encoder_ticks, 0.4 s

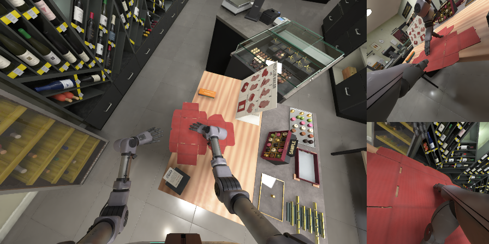R joints 17 -6 60 25 -56 -62, 512 -135 874, -1 -2 -100, 62 79 -3, 96, tips 15 -38 106, 30 143 97, 5 153 103, -20 144 98, -45 123 84. L joints -1 9 94 45 -65 -67, 449 230 940, 16 -3 -99, -53 84 -11, 28, tips 56 -104 74, 30 -140 101, 5 -154 102, -20 -144 97, -44 -119 89. Torso joints 695. Base. Head 0 66. Camera 220 0 1785, 41 0 -91, 0 -100 0
2243,1979,2733,2338,1406,1346,96,15,-38,106,30,143,97,5,153,103,-20,144,98,-45,123,84,2033,2155,3113,2556,1307,1290,28,56,-104,74,30,-140,101,5,-154,102,-20,-144,97,-44,-119,89,695,0,0,2048,2048,2799

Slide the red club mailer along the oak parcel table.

2243,1966,2718,2307,1428,1378,96,15,-37,107,30,143,97,5,143,112,-20,144,98,-44,124,84,2032,2156,3115,2557,1306,1291,28,56,-104,74,30,-143,97,5,-154,102,-20,-145,97,-44,-121,86,694,0,0,2048,2048,2800
